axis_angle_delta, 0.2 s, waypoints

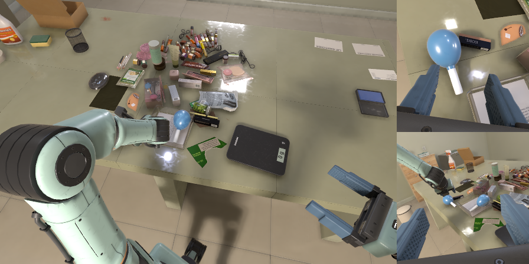R 274 -98 326, 18 98 -7, 98 -19 -7, 94. L 245 457 128, 11 71 -70, 99 -10 6, 60. Camera 15 38 750, 46 30 -83, 54 -84 0

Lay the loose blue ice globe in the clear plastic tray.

right position: 0.0 0.0 0.0
left position: 0.4 0.3 -1.4; rotation: -0.22 0.03 0.98 10.5
